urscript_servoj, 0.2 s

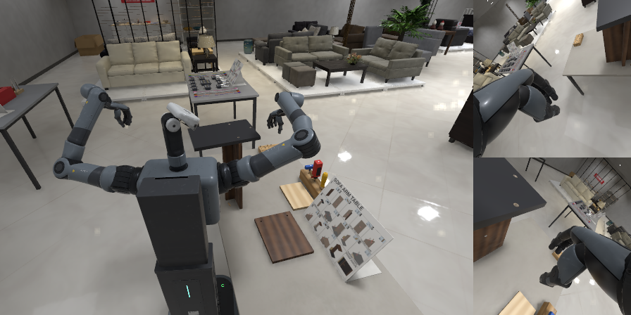R joints 42 123 -32 103 136 -60 -25, 497 -458 1183, 2 1 -100, 89 46 2, 58, tips 17 10 124, 27 84 125, 6 85 125, -16 82 121. L joints 38 80 11 110 101 -99 4, 492 339 1251, -1 -1 -100, -82 58 1, 10, tips 17 -33 124, 25 -60 124, 6 -60 124, -14 -61 121. Torso joints 651. Base. Camera -693 -177 1799, 83 -4 -56, -6 -100 -1
servoj([0.7257, 2.1388, -0.5669, 1.7901, 2.3662, -1.0549, -0.4319]) # right
rq_move(101) # right
set_thumb([0.017, 0.010, 0.124]) # right
set_index([0.027, 0.084, 0.125]) # right
set_middle([0.006, 0.085, 0.125]) # right
set_ring([-0.016, 0.082, 0.121]) # right
servoj([0.6590, 1.3880, 0.1971, 1.9220, 1.7686, -1.7328, 0.0721]) # left
rq_move(227) # left
set_thumb([0.017, -0.033, 0.124]) # left
set_index([0.025, -0.060, 0.124]) # left
set_middle([0.006, -0.060, 0.124]) # left
set_ring([-0.014, -0.061, 0.121]) # left
set_torso([0.651])
set_base([0.000, 0.000, 0.0000])

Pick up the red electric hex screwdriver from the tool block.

servoj([0.7001, 2.1325, -0.6492, 1.7254, 2.3698, -1.0085, -0.5074]) # right
rq_move(84) # right
set_thumb([0.017, 0.006, 0.124]) # right
set_index([0.028, 0.087, 0.125]) # right
set_middle([0.006, 0.088, 0.125]) # right
set_ring([-0.016, 0.086, 0.121]) # right
set_index([0.024, -0.060, 0.124]) # left
set_ring([-0.014, -0.060, 0.121]) # left
set_base([0.000, 0.000, 0.0001])
